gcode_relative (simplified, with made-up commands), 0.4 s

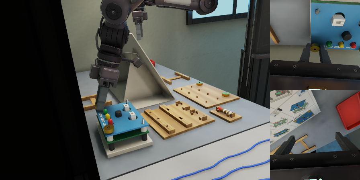R 429 -111 212, 0 0 -100, 0 -100 0, 110. L 518 412 80, 31 13 -94, -39 92 0, 23. Base. Camera 334 938 322, 13 -93 -36, -99 -10 -9

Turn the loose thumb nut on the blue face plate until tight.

T2 G91 G1 X0.3 Y2.7 Z-1.2 A-0.2 B-0.3 C-49.4 S0.1
